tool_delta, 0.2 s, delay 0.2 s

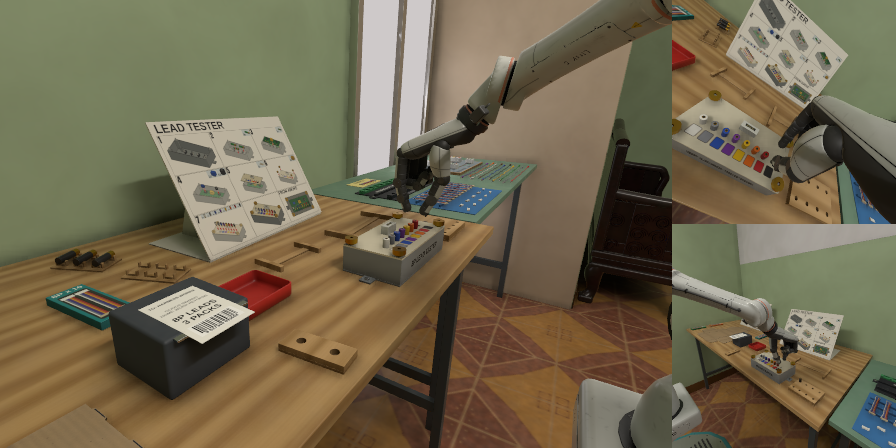R 178 216 814, -5 100 2, -83 -6 55, 6, tips 21 47 176, 23 86 178, 9 62 106, -14 57 94, -30 56 85. Base. Camera 317, 1 31 95, 100 -2 0

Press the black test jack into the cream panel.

R408505508500499500501t500500500i500500500m500500500r500500499l500500500 B500500500
